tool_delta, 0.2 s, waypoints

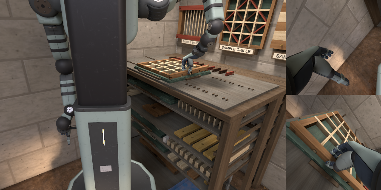R 251 272 966, 0 100 -6, -57 4 82, 12, tips 13 25 104, 20 49 105, 4 49 105, -8 36 47. L -426 660 859, -4 100 6, 50 8 -86, 81, tips 13 10 103, 18 -89 104, 3 -89 105, -11 -90 102. Base. Camera 1150, 1 40 92, 100 -3 0

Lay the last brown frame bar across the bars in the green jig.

R499503501503503497488t506540478i496479490m500484492r500499500 L500499500 B500500500
